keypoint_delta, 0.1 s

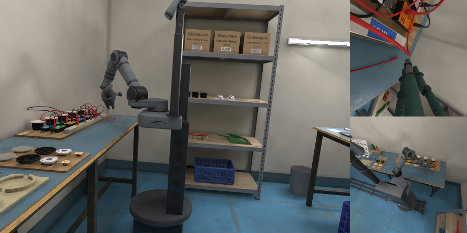R -499 261 1939, -9 58 81, -90 -40 19, 24. Base. Camera 1124, 1 16 99, 100 -6 0

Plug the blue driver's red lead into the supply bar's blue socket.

R518514513474487511473485499 B500500500
